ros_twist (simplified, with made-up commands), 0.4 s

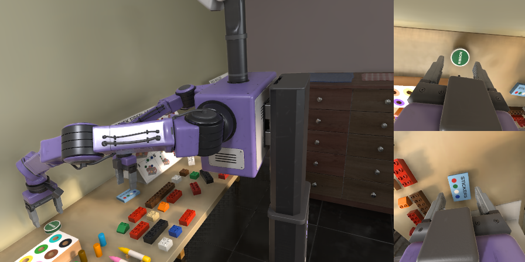R 508 101 60, 3 13 -99, 97 -23 0, 73. L 648 359 60, 14 -3 -99, -18 -98 0, 72. Base. Camera -213 824 624, 43 -83 -36, -90 -42 -10

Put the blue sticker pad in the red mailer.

right_twist: {linear: {x: 0.002, y: 0.003, z: -0.050}, angular: {x: 0.00, y: 0.00, z: 0.00}}
right_gripper: {position: 0.073}
left_twist: {linear: {x: 0.001, y: -0.004, z: -0.049}, angular: {x: 0.00, y: 0.00, z: 0.00}}
left_gripper: {position: 0.072}
cmd_vel: {linear: {x: 0.000, y: 0.000}, angular: {z: 0.000}}
